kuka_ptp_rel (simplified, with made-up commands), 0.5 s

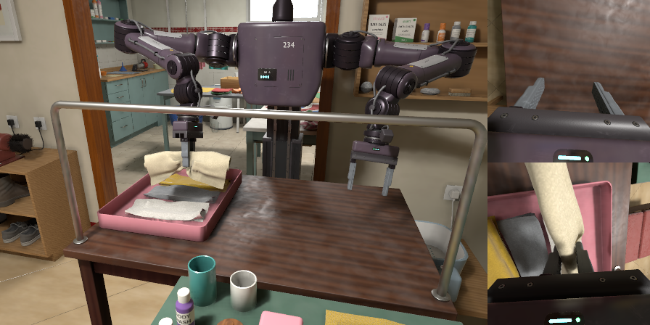R joints 113 65 -124 133 -64 -15 67, 400 -222 162, 28 6 -96, 96 -7 28, 21. L joints 73 81 -85 127 -67 -17 131, 405 290 134, 26 -8 -96, -2 -100 8, 79. Torso joints 770. Base. Camera 1268 158 510, -91 -22 -35, -23 97 0

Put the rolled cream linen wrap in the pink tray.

R: PTP_REL {A1 -1.12, A2 12.32, A3 -2.01, A4 0.34, A5 0.82, A6 -3.52, A7 -11.64}
R: GRIP(16.0)
L: PTP_REL {A1 0.03, A2 0.02, A3 0.03, A4 -0.02, A5 -0.03, A6 0.07, A7 -0.02}
